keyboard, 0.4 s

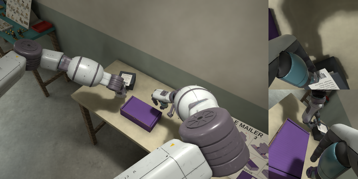R 171 854 638, 8 98 21, -72 -9 69, 6, tips 21 39 153, 24 76 155, 9 55 93. L -48 926 862, 21 34 92, -10 -92 37, 0, tips 21 -50 154, 24 -68 155, 8 -54 93. Base. Camera 1809, 2 75 66, 100 -3 0

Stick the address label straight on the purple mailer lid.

R> r1 x1 L> r1 thumb 1 -14 -5 index 2 9 -5 middle 0 0 -5
